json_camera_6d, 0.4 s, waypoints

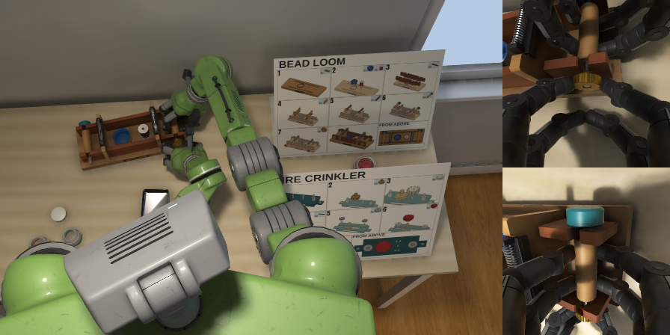R -211 -121 1580, -48 43 76, 84 0 54, 15, tips 18 -16 145, 18 16 146, -18 15 145, -18 -16 145. L -199 -47 1563, -38 -28 88, 92 -9 37, 21, tips 18 19 146, 18 -18 146, -18 -6 142, -18 6 143. Base. Camera 1469, 0 -37 -93
{"right": {"position": [-0.211, -0.121, 1.580], "rotation": [-0.231, -0.905, 0.359, 0.844, -0.003, 0.536], "gripper": 0.015, "thumb": [0.018, -0.016, 0.145], "index": [0.018, 0.016, 0.146], "middle": [-0.018, 0.015, 0.145], "ring": [-0.018, -0.016, 0.145]}, "left": {"position": [-0.199, -0.047, 1.563], "rotation": [0.026, -0.957, -0.290, 0.924, -0.088, 0.371], "gripper": 0.021, "thumb": [0.018, 0.019, 0.146], "index": [0.018, -0.018, 0.146], "middle": [-0.018, -0.006, 0.142], "ring": [-0.018, 0.006, 0.143]}, "base": [0.000, 0.000, 0.000]}

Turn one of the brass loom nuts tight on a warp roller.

{"right": {"position": [-0.210, -0.118, 1.584], "rotation": [-0.231, -0.903, 0.362, 0.846, -0.002, 0.534], "gripper": 0.000, "thumb": [0.018, 0.005, 0.135], "index": [0.018, -0.012, 0.131], "middle": [-0.018, -0.012, 0.131], "ring": [-0.018, 0.013, 0.130]}, "left": {"position": [-0.200, -0.047, 1.561], "rotation": [0.207, -0.961, -0.185, 0.780, 0.048, 0.624], "gripper": 0.024, "thumb": [0.019, 0.021, 0.146], "index": [0.018, -0.019, 0.146], "middle": [-0.018, -0.008, 0.142], "ring": [-0.018, 0.008, 0.143]}, "base": [0.000, 0.000, 0.000]}
